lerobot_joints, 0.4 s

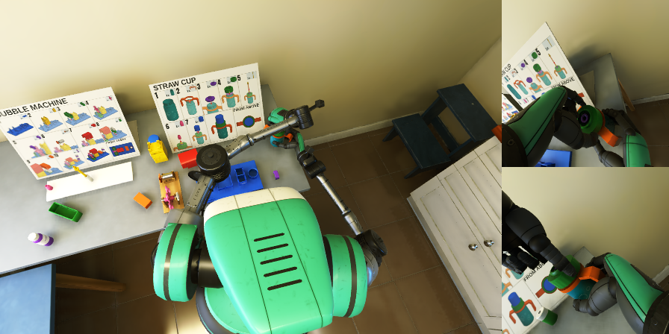R joints 35 35 -39 97 30 -16 93, 629 -52 848, 33 91 -24, 94 -34 0, 51, tips 14 12 124, 21 78 125, 4 79 126, -12 79 122, -28 75 109. L joints 100 -7 -85 54 48 -100 99, 630 -51 916, 2 1 -100, -74 -68 -2, 38, tips 15 -10 124, 15 -83 125, 6 -43 74, -10 -40 66, -21 -39 60. Torso joints 187. Base. Camera -17 16 1849, 44 3 -90, 8 -100 0
{"right_j1.pos": 34.5, "right_j2.pos": 34.7, "right_j3.pos": -38.5, "right_j4.pos": 97.1, "right_j5.pos": 30.0, "right_j6.pos": -15.9, "right_j7.pos": 92.9, "right_grip.pos": 54, "right_thumb_x.pos": 14.3, "right_thumb_y.pos": 12.3, "right_thumb_z.pos": 124.5, "right_index_x.pos": 20.7, "right_index_y.pos": 78.4, "right_index_z.pos": 125.1, "right_middle_x.pos": 3.9, "right_middle_y.pos": 79.1, "right_middle_z.pos": 125.6, "right_ring_x.pos": -12.5, "right_ring_y.pos": 78.7, "right_ring_z.pos": 122.1, "right_little_x.pos": -27.5, "right_little_y.pos": 74.6, "right_little_z.pos": 109.1, "left_j1.pos": 99.7, "left_j2.pos": -6.6, "left_j3.pos": -85.3, "left_j4.pos": 54.1, "left_j5.pos": 48.3, "left_j6.pos": -100.2, "left_j7.pos": 98.8, "left_grip.pos": 40, "left_thumb_x.pos": 15.1, "left_thumb_y.pos": -10.1, "left_thumb_z.pos": 124.3, "left_index_x.pos": 14.8, "left_index_y.pos": -83.1, "left_index_z.pos": 125.2, "left_middle_x.pos": 6.3, "left_middle_y.pos": -43.3, "left_middle_z.pos": 74.2, "left_ring_x.pos": -9.7, "left_ring_y.pos": -40.3, "left_ring_z.pos": 65.7, "left_little_x.pos": -21.4, "left_little_y.pos": -39.3, "left_little_z.pos": 59.9, "t1.pos": 186.8, "forward.pos": 0.0, "left.pos": 0.0, "turn_left.pos": 0.0}

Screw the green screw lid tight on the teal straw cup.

{"right_j1.pos": 34.6, "right_j2.pos": 34.7, "right_j3.pos": -38.5, "right_j4.pos": 97.0, "right_j5.pos": 30.1, "right_j6.pos": -15.8, "right_j7.pos": 92.9, "right_grip.pos": 38, "right_thumb_x.pos": 15.0, "right_thumb_y.pos": 39.4, "right_thumb_z.pos": 119.5, "right_index_x.pos": 20.7, "right_index_y.pos": 63.5, "right_index_z.pos": 123.3, "right_middle_x.pos": 4.1, "right_middle_y.pos": 70.4, "right_middle_z.pos": 123.8, "right_ring_x.pos": -12.2, "right_ring_y.pos": 75.5, "right_ring_z.pos": 121.9, "right_little_x.pos": -27.5, "right_little_y.pos": 74.7, "right_little_z.pos": 109.1, "left_j1.pos": 99.6, "left_j2.pos": -9.8, "left_j3.pos": -84.9, "left_j4.pos": 49.0, "left_j5.pos": 48.0, "left_j6.pos": -102.4, "left_j7.pos": 101.5, "left_grip.pos": 18, "left_thumb_x.pos": 18.5, "left_thumb_y.pos": -52.0, "left_thumb_z.pos": 113.4, "left_index_x.pos": 19.6, "left_index_y.pos": -40.8, "left_index_z.pos": 113.4, "left_middle_x.pos": 6.3, "left_middle_y.pos": -43.3, "left_middle_z.pos": 70.1, "left_ring_x.pos": -9.7, "left_ring_y.pos": -40.3, "left_ring_z.pos": 62.7, "left_little_x.pos": -20.5, "left_little_y.pos": -39.3, "left_little_z.pos": 55.9, "t1.pos": 186.7, "forward.pos": 0.1, "left.pos": 0.1, "turn_left.pos": 0.0}
